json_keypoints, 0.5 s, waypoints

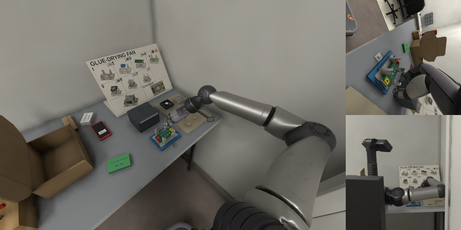R 477 -225 74, 45 7 -89, -7 100 4, 12, tips 12 22 105, 13 57 105, 5 37 62, -8 34 55. Base. Head -27 44. Camera 123 -40 513, 64 -33 -70, -46 -89 0
{"arm": {"points": [422.7, -233.1, 180.6, 478.0, -241.0, 73.2, 475.6, -209.2, 74.4], "thumb": [12.4, 22.3, 104.7], "index": [12.9, 57.1, 105.5], "middle": [5.2, 36.5, 62.5], "ring": [-8.2, 33.9, 55.1]}, "base": [0.0, 0.0, 0.000], "head": [-0.477, 0.770]}

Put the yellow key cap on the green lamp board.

{"arm": {"points": [455.7, -360.8, 160.7, 503.7, -390.7, 53.6, 512.3, -359.2, 53.6], "thumb": [12.5, 21.8, 104.7], "index": [12.8, 57.5, 105.4], "middle": [5.4, 36.6, 62.8], "ring": [-8.2, 33.9, 54.6]}, "base": [0.0, -0.1, 0.001]}
